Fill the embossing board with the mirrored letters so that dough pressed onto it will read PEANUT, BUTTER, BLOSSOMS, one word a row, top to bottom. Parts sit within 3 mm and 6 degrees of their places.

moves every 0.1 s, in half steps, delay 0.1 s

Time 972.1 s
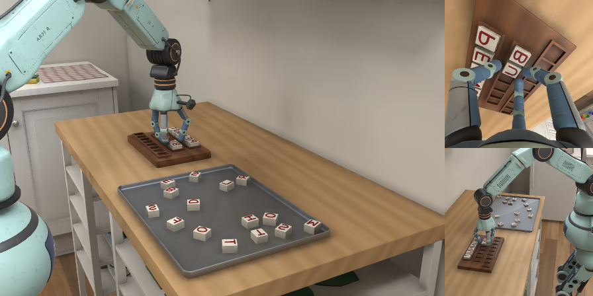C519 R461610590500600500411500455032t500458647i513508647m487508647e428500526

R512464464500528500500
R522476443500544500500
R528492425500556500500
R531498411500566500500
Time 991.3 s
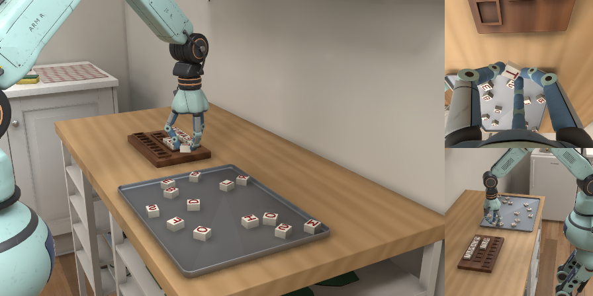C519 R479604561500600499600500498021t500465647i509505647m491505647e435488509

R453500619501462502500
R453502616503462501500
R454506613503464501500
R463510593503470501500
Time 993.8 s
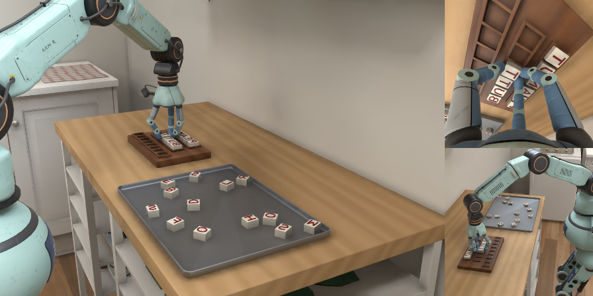C519 R461612606500600500588500548021t500465647i509505647m491505647e428512534

hold
hold
Rt500494500i503501500m497501500
hold
Rt500494500i503502500
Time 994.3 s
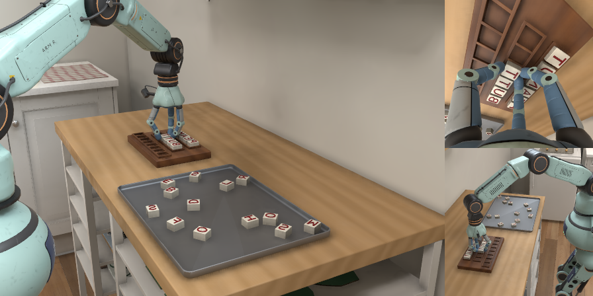C519 R461612606500600500588500548022t500464647i510505647m491505647e428512534

Rt500494500i503502500m497502500
Rt500498500i501501500
Ri501501500m499501500
Rt500502500
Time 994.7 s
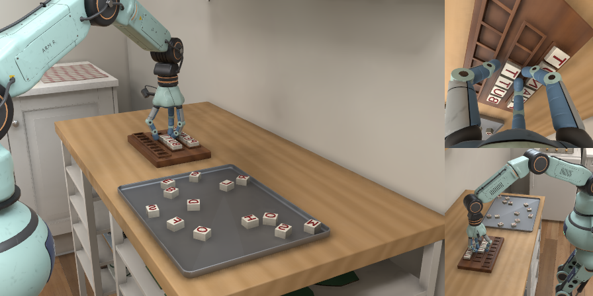C519 R461612606500600500588500548032t500457647i513507647m487507647e428512534

hold
hold
R503486501
R503470498m500501500
R505462478500496500500
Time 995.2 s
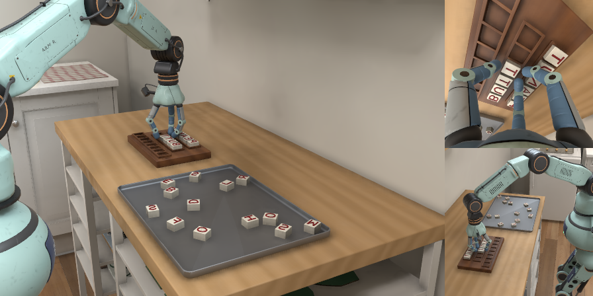C519 R461610606500600500588500548032t500458647i513507647m487507647e428512534

R506464451500492500500
R509476422500488500500
R510492398498484501500
R515498379498480501500
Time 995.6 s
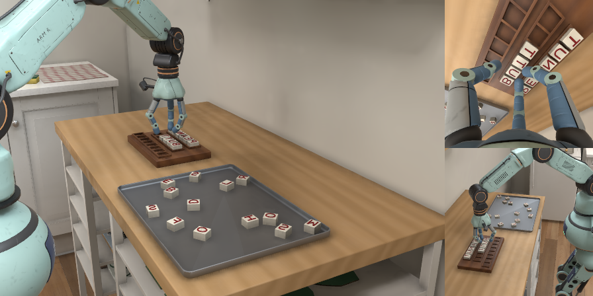C519 R463604593500600501584500554032t500458647i513507647m487508647e428501527

R516500366497478499500
R515500362499478498500
R515500364500478500500
R515504364498478501500
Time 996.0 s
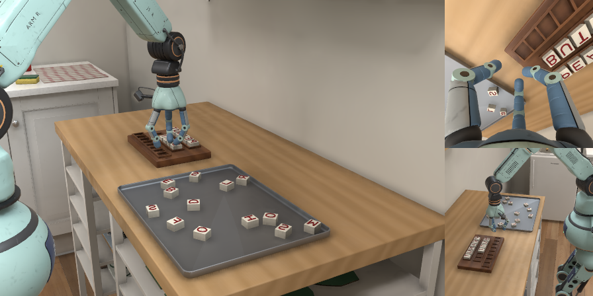C519 R467604560500600501573499569032t500458647i513507647m487508647e429483507

R515510372498480501500
R512520390498484501500
R510526415497486499500
R506526444497490499500
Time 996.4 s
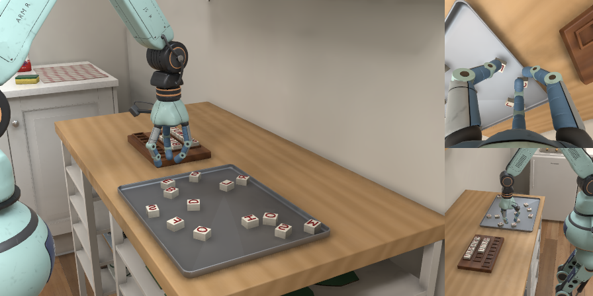C519 R469608536500600501563499578032t500458647i513507647m487508647e430478496

R504520466
R504516483498498501500
R501510494
R500506500
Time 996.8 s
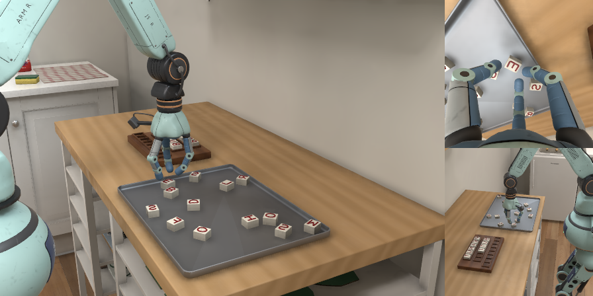C519 R470611531500600500561500579032t500458647i513507647m487508647e432478496

hold
hold
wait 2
R499508503
R502518506
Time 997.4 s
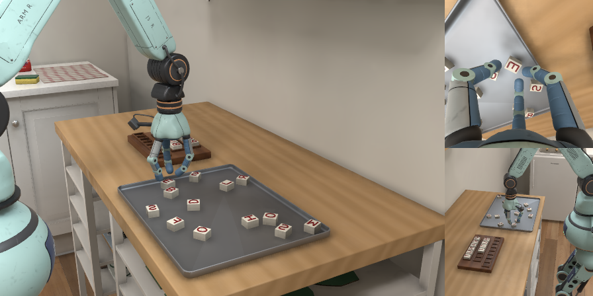C519 R470612531500600500561500579032t500458647i513507647m487508647e433479496

R500520504
R499518503
R500514500
R500510500
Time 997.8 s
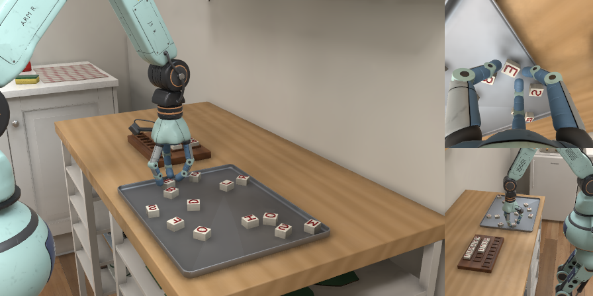C519 R470616532500600500561500579032t500458647i513507647m487508647e435481498

hold
R500502500
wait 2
Rt500507500i497499500m502498500
hold
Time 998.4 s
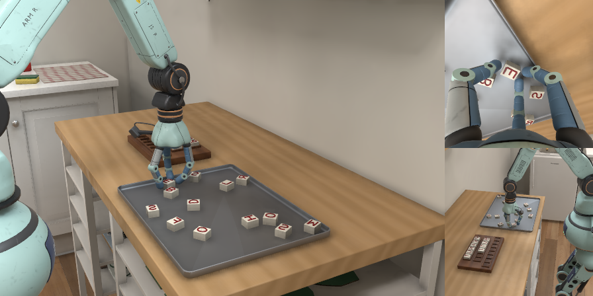C519 R470617532500600500561500579032t500459647i513507647m487508647e435482499

Rt500506500m502498500
Ri497498500m503498500
Rt500504499
Rt500505499
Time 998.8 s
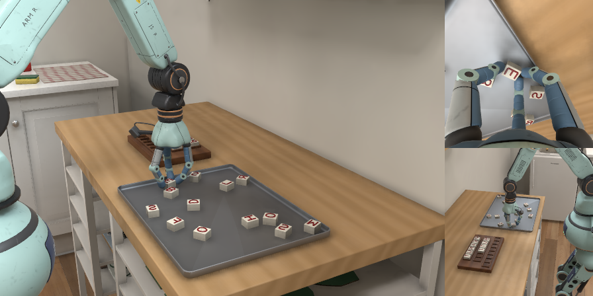C519 R470617532500600500561500579024t500465647i510506647m489506647e435482499

Rt500506498i498497499m503498499
Rt500507498i497496499m503497499
Rm504497498
Ri496495498m504495498
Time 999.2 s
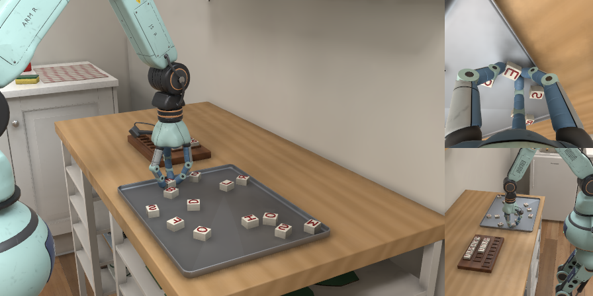C519 R470617532500600500561500579022t500466646i510506648m490507648e435482499

Rt500507498i497494497m504494497
hold
R500498500
R500486500
R499470503
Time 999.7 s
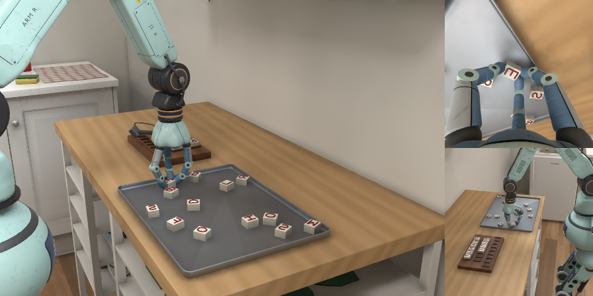C519 R470616532500600500561500579021t500466646i510506647m491506647e435481498

R496458512500488500500
R494452528500472500500
R489456545500456500500
R485466557500442500500
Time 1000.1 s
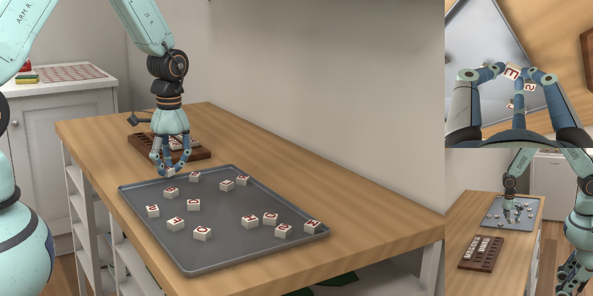C519 R469607536500600500549500587021t500466646i510505647m491506647e429477497

R484480567500430500500
R484494575500424500500
R482502579501422502500
R480502580501420502500
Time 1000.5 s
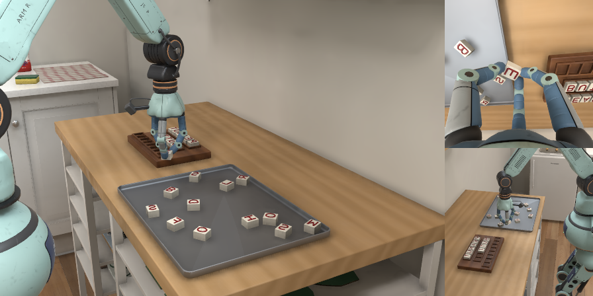C519 R465603552500600499496501600021t500466646i510505647m491506647e428480504

R481500577501422502500
R481500577501422502500
R481500577503422501500
R481500577503422501500
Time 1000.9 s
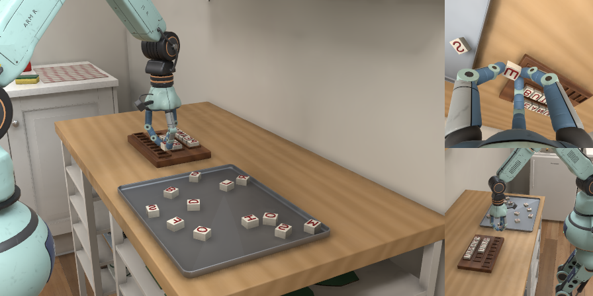C519 R461604567500600499446501584021t500466646i510505647m491506647e427484511

R481502577502422499500
R482502579502420499500
R481502577501422502500
R481502577501422502500
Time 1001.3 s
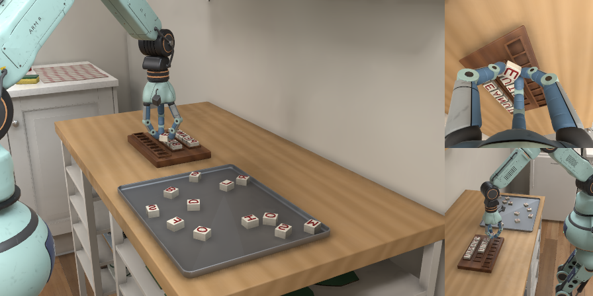C519 R457604584500600499407501538021t500466646i510505647m491506647e425492520

R482504576503422501500
R482508571503426501500
R486510559502438499500
R488510548502452499500
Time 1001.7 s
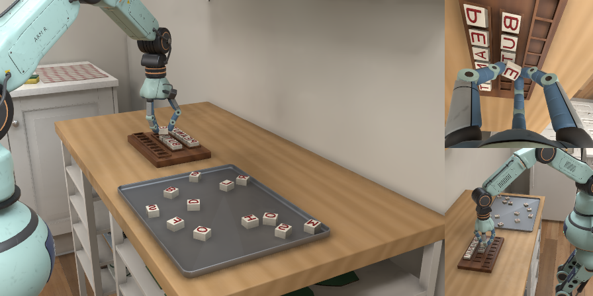C519 R453605601500600499402500480021t500466646i510505647m491506647e424502530

R492506531501468502500
R496504519501480502500
R499504510502492499500
R498508501
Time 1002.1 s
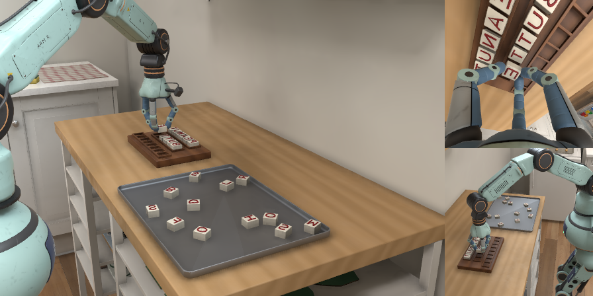C519 R451606609500600500411500454021t500466646i510505647m491506647e423508535

hold
hold
hold
hold
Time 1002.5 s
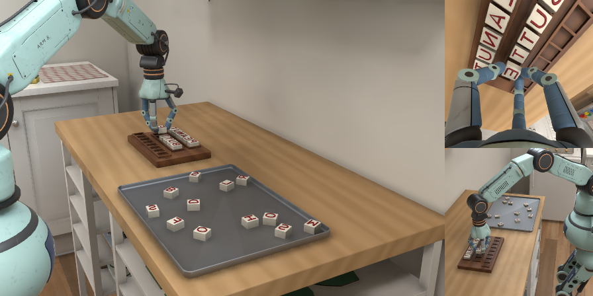C519 R451607609500600500411500454021t500466646i510505647m491506647e423508535

hold
R501508502
R501514502
R500518500
R500516500
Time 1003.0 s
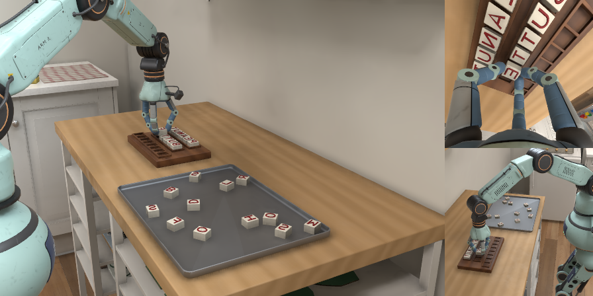C519 R451609609500600500411500454021t500466646i510505647m491506647e423509535

R500512500
R500508500
R500506500
hold
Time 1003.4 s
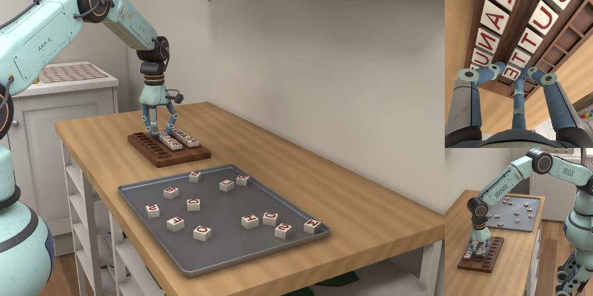C519 R451612609500600500411500454021t500466646i510505647m491506647e423511536

hold
hold
Rt500494500i503502500m497501500
hold
Rt500494500
